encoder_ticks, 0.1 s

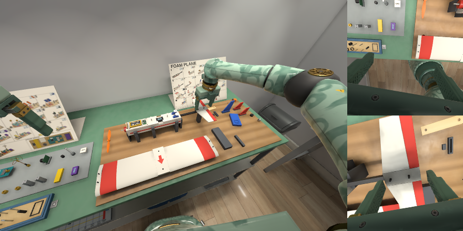R joints 98 31 -102 67 123 -93 51, 602 -240 141, 2 1 -100, 20 -98 -1, 77. L joints 138 74 -109 122 154 -126 93, 365 342 330, 0 0 -100, 0 -100 0, 110. Torso joints 328. Base. Head -8 46. Camera 150 -11 564, 69 -10 -72, -14 -99 0
3159,2405,884,2806,3443,994,2625,77,3620,2890,803,3440,3804,617,3106,110,328,0,0,2048,1958,2573

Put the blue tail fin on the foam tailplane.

3165,2462,900,2851,3442,973,2549,77,3621,2889,803,3440,3805,617,3107,110,328,0,0,2048,1958,2574
